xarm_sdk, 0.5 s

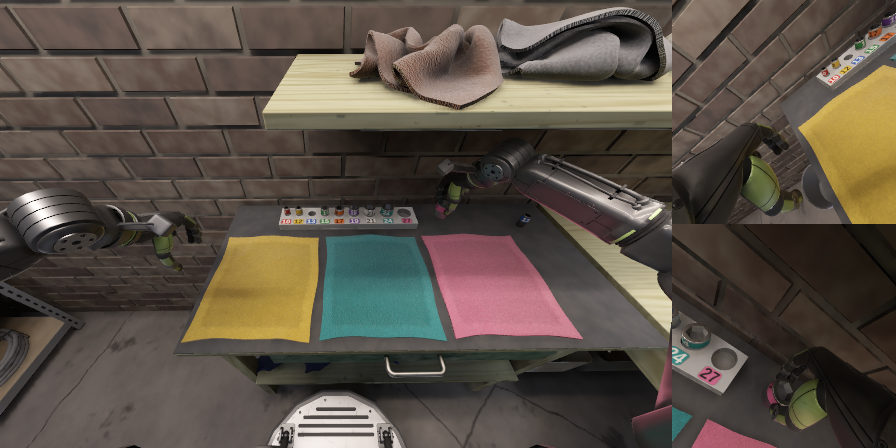R 588 -307 867, -1 0 -100, 100 -1 -1, 31, tips 15 23 124, 24 69 125, 5 69 126, -10 42 56, -22 42 51. L 407 328 888, 0 1 -100, -100 1 0, 60, tips 15 -9 124, 24 -84 125, 6 -84 125, -10 -40 66, -22 -39 60. Base. Head 0 45. Camera 103 0 1278, 71 0 -71, 0 -100 0
right.set_servo_cartesian([588.0, -307.1, 866.6, -179.3, -0.2, 89.4])
right.set_gripper_position(271)
right.move_thumb(14.6, 23.4, 124.4)
right.move_index(23.7, 68.7, 125.4)
right.move_middle(5.4, 69.3, 125.6)
right.move_ring(-10.0, 42.1, 56.1)
right.move_little(-22.0, 42.2, 50.8)
left.set_servo_cartesian([407.3, 328.4, 887.7, 179.9, 0.5, -90.3])
left.set_gripper_position(530)
left.move_thumb(14.5, -9.2, 123.8)
left.move_index(23.9, -84.0, 125.3)
left.move_middle(6.4, -84.2, 125.2)
left.move_ring(-10.2, -40.3, 65.9)
left.move_little(-21.7, -38.6, 59.8)
base.move(0.0, 0.0, 0.0)
head.move(-0.1, 45.0)

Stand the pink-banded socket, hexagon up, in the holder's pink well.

right.set_servo_cartesian([594.6, -246.3, 867.5, -179.1, -0.2, 89.4])
right.set_gripper_position(142)
right.move_thumb(16.3, 44.3, 118.6)
right.move_index(22.8, 58.6, 123.3)
right.move_middle(5.4, 58.8, 122.1)
right.move_ring(-10.5, 41.6, 56.7)
right.move_little(-21.7, 42.2, 50.7)
left.set_servo_cartesian([407.2, 328.5, 887.6, 179.9, 0.4, -90.3])
left.set_gripper_position(531)
left.move_thumb(14.6, -9.2, 123.8)
left.move_index(23.9, -84.2, 125.3)
left.move_middle(6.4, -84.3, 125.2)
left.move_ring(-10.3, -40.2, 65.8)
left.move_little(-21.5, -38.6, 59.9)
head.move(-0.2, 45.0)
